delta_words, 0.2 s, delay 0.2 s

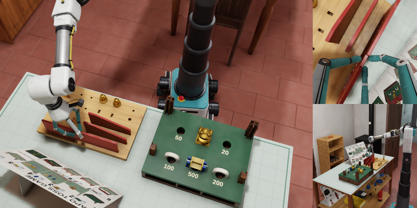R -285 1146 569, 22 97 -7, -31 0 -95, 21, tips 0 -17 199, 15 8 199, -15 9 199. Base. Camera 1241, 2 85 53, 100 -2 0

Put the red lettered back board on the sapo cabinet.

R right 2 down 11 near 1 tipaway 0 close 13t500506500i494497500m506497500
